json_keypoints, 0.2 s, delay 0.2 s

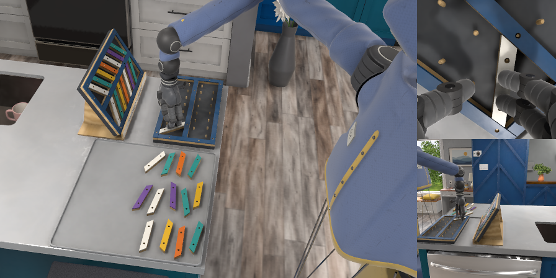R 715 -481 974, -1 1 -100, -61 79 1, 25, tips 0 -25 177, 15 22 177, -15 22 177. Base. Camera 483 885 2149, 4 -74 -67, -99 -11 6
{"arm": {"points": [717.1, -481.6, 1093.8, 728.9, -498.5, 973.5, 701.8, -463.0, 974.1], "thumb": [0.0, -25.0, 176.6], "index": [15.2, 22.2, 177.4], "middle": [-15.2, 22.2, 177.2]}, "base": [0.0, 0.0, 0.000]}

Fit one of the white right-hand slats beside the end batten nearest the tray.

{"arm": {"points": [718.1, -478.3, 1100.0, 731.3, -497.9, 979.9, 702.1, -460.1, 980.0], "thumb": [0.0, -24.2, 176.5], "index": [15.2, 24.7, 178.4], "middle": [-15.2, 24.7, 178.6]}, "base": [0.1, 0.0, 0.000]}
